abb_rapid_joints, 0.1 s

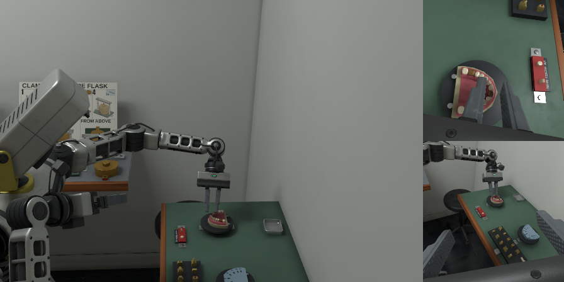R joints 68 40 -12 140 -82 83 2, 296 -68 366, 36 85 -39, 90 -20 38, 110. L joints 80 62 -82 61 -54 85 -90, 501 372 76, 5 -63 -77, -100 -8 0, 20. Torso joints 380. Camera 647 -926 975, -11 89 -44, 99 14 4
T_ROB_R: MoveAbsJ [67.7,39.7,-11.7,139.9,-82.3,83.1,1.6], vmax, fine, tool0;
T_ROB_R: g_MoveTo 110.0;
T_ROB_L: MoveAbsJ [79.5,62.2,-82.4,61.1,-54.1,85.2,-90.1], vmax, fine, tool0;
T_ROB_L: g_MoveTo 20.3;
Set_torso [380.3];

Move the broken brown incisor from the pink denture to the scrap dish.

T_ROB_L: MoveAbsJ [78.4,61.9,-82.4,60.7,-54.0,84.3,-90.9], vmax, fine, tool0;
